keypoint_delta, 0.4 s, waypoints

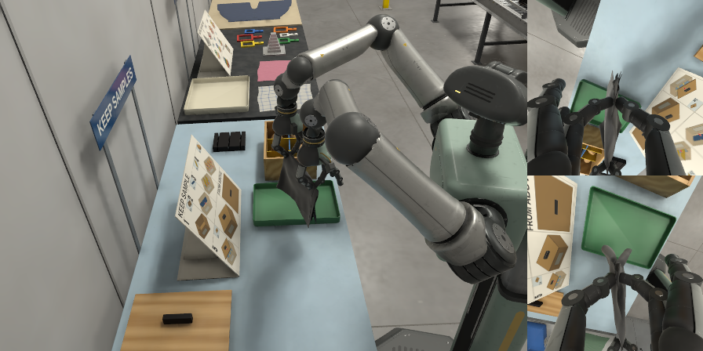R 33 789 1154, -1 100 0, 93 1 38, 0, tips 0 -6 142, 23 78 145, 0 11 144, -23 89 140. L 99 788 989, 0 100 2, -93 0 -37, 0, tips 0 9 143, 23 -77 145, 0 -9 144, -23 -77 145. Base. Camera 1052, -3 60 80, 100 5 0

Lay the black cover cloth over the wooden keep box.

R498502500499499501499499501t500524485i500500500m500463475r500500500 L498502499505500502497500499t500473484i500500500m500538473r500500500 B542455451
